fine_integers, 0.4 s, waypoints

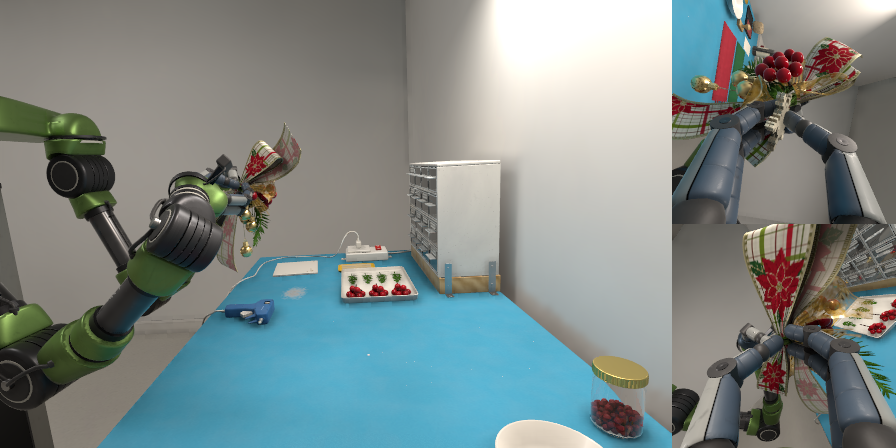R 600 -82 325, 27 96 2, 72 -19 -67, 2, tips 0 -9 143, 12 9 145, -12 10 145. L 578 -28 315, 43 -90 -5, 10 -1 99, 0, tips 0 6 143, 12 -11 147, -12 -11 147. Camera 808 -790 364, -3 99 -17, 100 2 -6
60045,-8161,32486,-15577,-4498,-8727,211,0,-928,14275,1152,941,14463,-1151,1044,14537,57839,-2753,31549,15709,4257,2715,21,0,646,14297,1151,-1077,14673,-1152,-1091,14732

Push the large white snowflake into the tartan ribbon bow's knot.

60077,-8012,32483,-15591,-4500,-8727,0,0,-88,13985,1151,299,14284,-1152,295,14237,57794,-2905,31579,15724,4217,2691,0,0,-2193,12396,1152,1600,13238,-1151,1644,13211
